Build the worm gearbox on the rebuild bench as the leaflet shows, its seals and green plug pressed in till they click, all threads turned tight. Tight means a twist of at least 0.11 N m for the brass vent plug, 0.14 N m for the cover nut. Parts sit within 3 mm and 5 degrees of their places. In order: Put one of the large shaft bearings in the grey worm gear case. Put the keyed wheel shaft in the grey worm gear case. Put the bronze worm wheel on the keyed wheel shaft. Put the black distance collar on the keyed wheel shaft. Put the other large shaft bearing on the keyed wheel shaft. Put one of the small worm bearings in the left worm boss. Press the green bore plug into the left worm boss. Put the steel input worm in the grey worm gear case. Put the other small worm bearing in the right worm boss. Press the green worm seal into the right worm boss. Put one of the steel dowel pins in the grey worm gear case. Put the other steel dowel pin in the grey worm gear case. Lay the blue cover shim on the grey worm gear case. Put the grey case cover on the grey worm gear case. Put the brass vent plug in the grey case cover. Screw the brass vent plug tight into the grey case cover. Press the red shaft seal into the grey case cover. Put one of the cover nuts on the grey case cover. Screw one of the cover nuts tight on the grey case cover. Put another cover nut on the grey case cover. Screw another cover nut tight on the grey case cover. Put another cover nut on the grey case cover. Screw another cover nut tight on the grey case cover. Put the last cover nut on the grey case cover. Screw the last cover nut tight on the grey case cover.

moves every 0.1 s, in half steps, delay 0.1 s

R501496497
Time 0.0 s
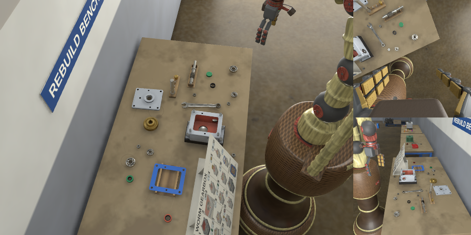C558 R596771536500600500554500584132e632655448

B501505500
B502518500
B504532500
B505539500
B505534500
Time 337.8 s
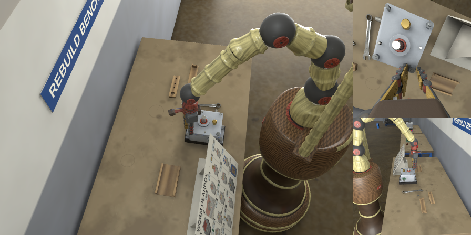C558 R503827442500600500522500403025e575679445

R504496503498492501500
R503496501500452500500
R502496499500408500500
R502496499500388500500
R503496501500384500500
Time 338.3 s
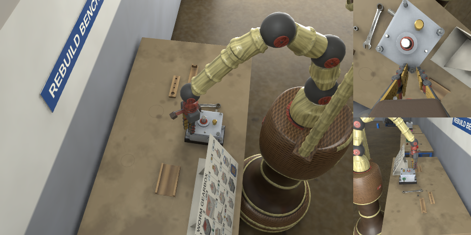C558 R503827442500600500555500416025e575679445

R504496500501384502500
R503496501501384502500
R503496501500384500500
R503496501500384500500
R503498501500384500500
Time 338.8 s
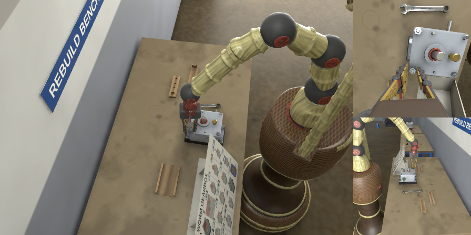C558 R503827442500600500600500510025e575679445

R504498500500384500500
R504496500500386500500
R503496501501386502500
R503496501501384502500
R503496501500384500500
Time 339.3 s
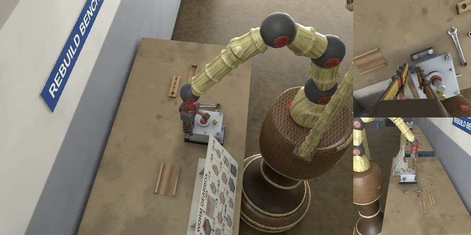C558 R503827442500600500538500593025e575679445

R503496501500384500500
R503498501500384500500
R503498501501384502500
R503496501501384502500
R504496500500384500500
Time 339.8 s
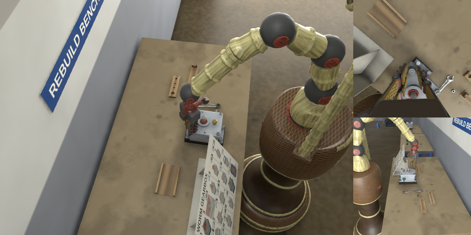C558 R503827442500600500435500576025e575679445

R504496500500384500500
R503496501501384502500
R503496501501384502500
R503496501500384500500
R503496501500392500475
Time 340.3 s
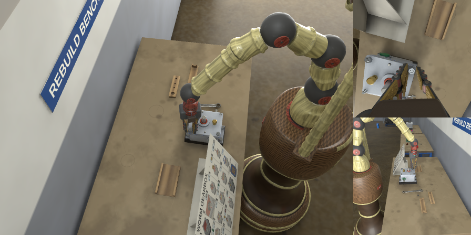C558 R503827442500600500403500477025e575679445

R503498501500434500500
R503498501500476500500
hold
hold
hold
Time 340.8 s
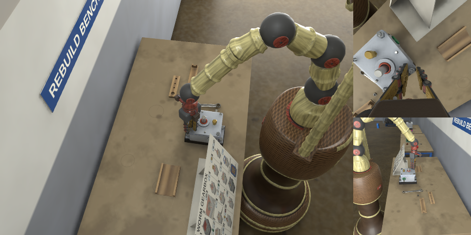C558 R503827442500600500427500432024e574679445

hold
hold
hold
hold
hold
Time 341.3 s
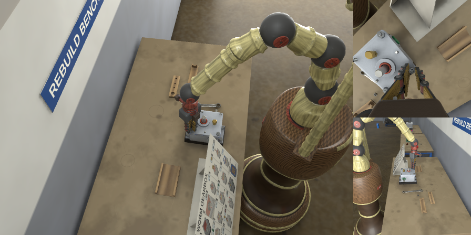C558 R503827442500600500427500432016e574680445

hold
R502496499501550502500
R502496499501598502500
R502494499500614500500
R502494499498616501500
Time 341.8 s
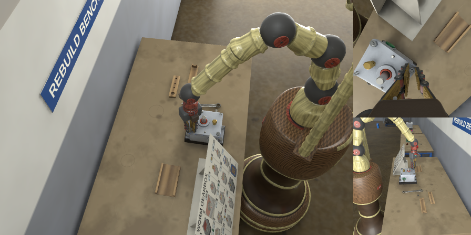C558 R503827442500600500408500461016e575679445

R502494499498618501500
R502494499498618501500
R501494497498618501500
R501494497500618500500
R499494498498618501500
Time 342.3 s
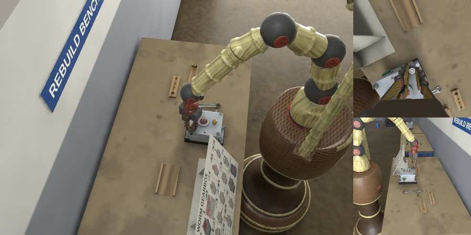C558 R503827442500600500423500564016e575679445

R500494500498618501500
R500494500498618501500
R500494500498618501500
R500494500500618500500
R500494500500618500500
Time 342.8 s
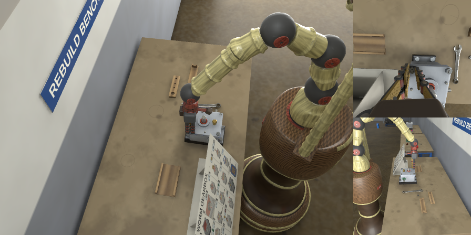C558 R503827442500600500521500598016e575679445

R500494500499618503500
R500494500501618502500
R500494500500616500500
R500494500498616501500
R500494500501616502500
